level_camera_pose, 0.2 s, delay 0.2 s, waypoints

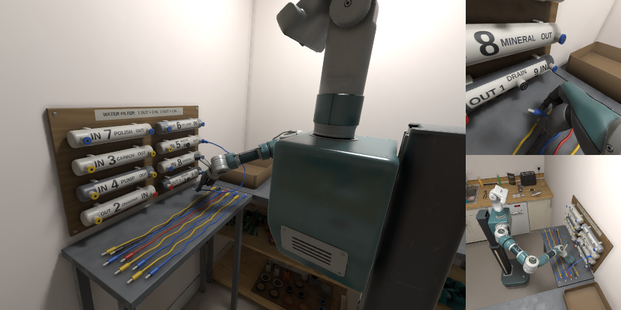R -148 448 966, -49 87 1, 2 0 100, 2, tips 16 34 124, 16 58 125, 6 45 62, -10 43 56, -22 42 51. Base. Camera 505, 1 27 96, 100 -5 0
R463612492451587501502500600002t500500500i500500500m500500500r500500500l500500500 B500500500

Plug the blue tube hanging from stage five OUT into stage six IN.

R465599494451587508510497599000t501511497i501489496
